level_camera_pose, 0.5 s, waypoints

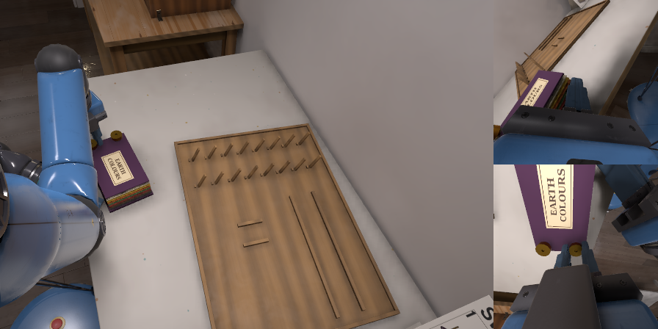R -289 679 518, 1 100 0, -71 0 -70, 24. L -253 721 382, 91 35 -22, -40 66 -63, 0. Base. Camera 758, 9 81 58, 99 -11 0
R428670379501600500429500430024 L437680345591535478460566437000 B500500500

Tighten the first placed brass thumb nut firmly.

R428670380501600500429501430035
